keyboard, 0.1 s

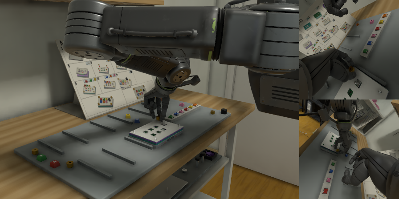R 105 222 929, 0 100 0, -84 0 -53, 11, tips 15 23 90, 14 56 91, 6 36 62, -8 34 55, -18 33 50. L 38 312 824, 0 100 0, 46 0 -89, 18, tips 14 -23 104, 23 -52 105, 2 -54 105, -8 -35 55, -18 -34 49. Base. Camera 361, 1 30 95, 100 -3 0

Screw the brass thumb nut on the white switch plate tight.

L> x6 thumb -1 -4 0 index -1 2 0 middle 1 2 0
